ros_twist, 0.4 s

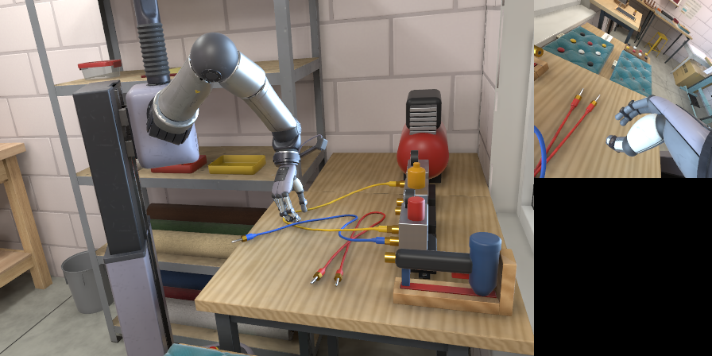R 335 -307 127, 34 -7 -94, -72 -66 -21, 26, tips 12 20 104, 20 59 105, 6 58 105, -8 34 55. Base. Camera 118 -1261 558, 15 93 -33, 98 -19 -10

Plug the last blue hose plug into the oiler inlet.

twist: {linear: {x: -0.101, y: 0.039, z: -0.018}, angular: {x: -0.06, y: 0.12, z: -1.05}}
gripper: {position: 0.026}
thumb: {thumb_x: 0.000, thumb_y: 0.000, thumb_z: 0.000}
index: {index_x: 0.000, index_y: 0.000, index_z: 0.000}
middle: {middle_x: 0.000, middle_y: 0.000, middle_z: 0.000}
ring: {ring_x: 0.000, ring_y: 0.000, ring_z: 0.000}
cmd_vel: {linear: {x: 0.000, y: 0.000}, angular: {z: 0.000}}
